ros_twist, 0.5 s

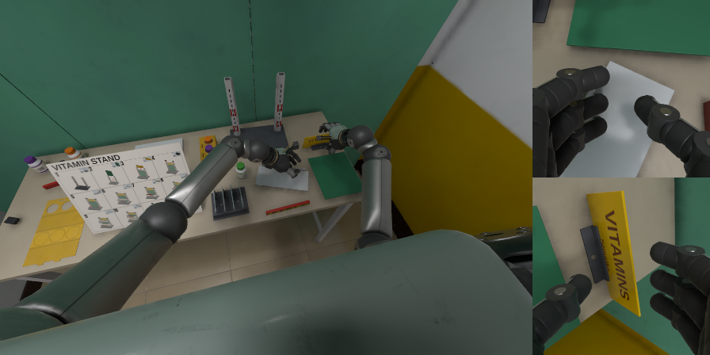R 654 -408 150, 70 0 -72, 72 -8 69, 46, tips 0 -33 145, 23 30 147, 0 30 147, -23 30 147. L 558 -240 122, 10 -68 -73, -99 -5 -9, 20, tips 0 20 145, 23 -18 146, 0 -18 146, -23 -18 146. Base. Camera 123 -18 785, 52 -12 -84, -23 -97 0

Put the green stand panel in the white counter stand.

right_twist: {linear: {x: 0.014, y: -0.002, z: -0.036}, angular: {x: 0.49, y: 0.00, z: -0.52}}
right_gripper: {position: 0.046}
right_thumb: {thumb_x: 0.000, thumb_y: 0.000, thumb_z: 0.000}
right_index: {index_x: 0.000, index_y: 0.000, index_z: 0.000}
right_middle: {middle_x: 0.000, middle_y: 0.000, middle_z: 0.000}
right_ring: {ring_x: 0.000, ring_y: 0.000, ring_z: 0.000}
left_twist: {linear: {x: 0.000, y: 0.000, z: 0.000}, angular: {x: 0.00, y: 0.00, z: 0.00}}
left_gripper: {position: 0.020}
left_thumb: {thumb_x: 0.000, thumb_y: 0.000, thumb_z: 0.000}
left_index: {index_x: 0.000, index_y: 0.000, index_z: 0.000}
left_middle: {middle_x: 0.000, middle_y: 0.000, middle_z: 0.000}
left_ring: {ring_x: 0.000, ring_y: 0.000, ring_z: 0.000}
cmd_vel: {linear: {x: 0.000, y: 0.000}, angular: {z: 0.000}}
